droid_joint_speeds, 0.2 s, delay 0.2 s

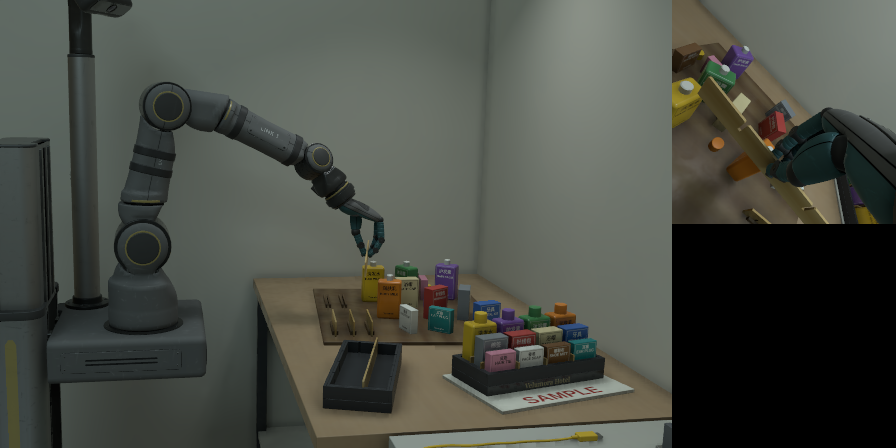R joints -3 2 6 114 -25 28 34, 510 45 148, 5 -2 -100, 99 -13 5, 0, tips 13 33 105, 18 46 105, 3 44 106. Torso joints 517. Base. Camera 120 -1564 470, 19 97 -16, 98 -19 2

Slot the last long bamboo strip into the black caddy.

[0.48, 0.05, -0.18, -0.04, 0.88, -0.10, -1.29, 1.00, 0.000, 0.000, 0.000, 0.000, 0.000, 0.000, 0.000, 0.000, 0.000, 0.000, 0.000, 0.000, 0.00]
